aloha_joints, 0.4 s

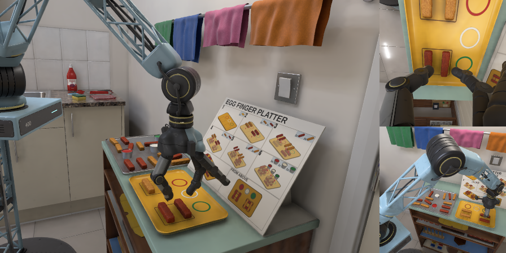R joints 42 43 19 95 -18 44 -39, 696 -333 928, 2 0 -100, 91 41 2, 39, tips 0 -32 176, 30 123 158, 0 30 178, -30 125 157. Torso joints 518. Camera 673 -961 1277, 6 96 -27, 100 -5 5
[0.725, 0.744, 0.339, 1.657, -0.312, 0.773, -0.674, 0.25, 0.000, -0.032, 0.176, 0.030, 0.123, 0.158, 0.000, 0.030, 0.178, -0.030, 0.125, 0.157, 0.518]

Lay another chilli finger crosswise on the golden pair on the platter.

[0.710, 0.608, 0.361, 1.925, -0.321, 0.653, -0.671, 0.49, 0.000, -0.052, 0.176, 0.030, 0.125, 0.157, 0.000, 0.049, 0.178, -0.030, 0.124, 0.157, 0.518]
